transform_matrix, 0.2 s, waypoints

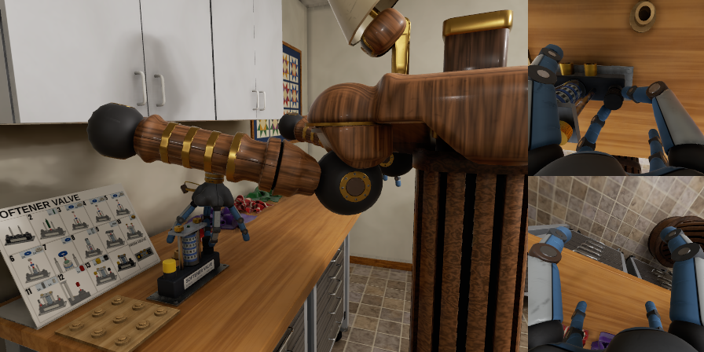R 248 -723 1133, 0 0 -100, 24 97 0, 195, tips 0 -110 179, 109 0 179, 0 109 179, -109 0 179. L 579 48 1051, 8 10 -99, 78 -62 0, 35, tips 0 27 178, 121 0 174, 0 -27 178, -121 0 175. Base. Camera -104 876 1411, 50 -85 -15, -87 -50 -3
right matrix: -0.970 0.245 -0.002 0.248 0.245 0.970 0.001 -0.723 0.002 0.001 -1.000 1.133; gripper: 0.195; thumb: 0.000 -0.110 0.179; index: 0.109 0.000 0.179; middle: 0.000 0.109 0.179; ring: -0.109 0.000 0.179
left matrix: 0.616 0.784 0.078 0.579 0.778 -0.621 0.096 0.048 0.124 0.001 -0.992 1.051; gripper: 0.035; thumb: 0.000 0.027 0.178; index: 0.121 0.000 0.174; middle: 0.000 -0.027 0.178; ring: -0.121 0.000 0.175
base: 0.000 0.000 0.000

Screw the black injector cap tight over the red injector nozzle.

right matrix: -0.970 0.245 -0.002 0.248 0.245 0.970 0.002 -0.723 0.002 0.001 -1.000 1.132
left matrix: 0.581 0.800 0.154 0.574 0.773 -0.600 0.205 0.040 0.256 0.000 -0.967 1.051; gripper: 0.039; thumb: 0.000 0.029 0.178; index: 0.138 0.000 0.164; middle: 0.000 -0.029 0.178; ring: -0.139 0.000 0.163
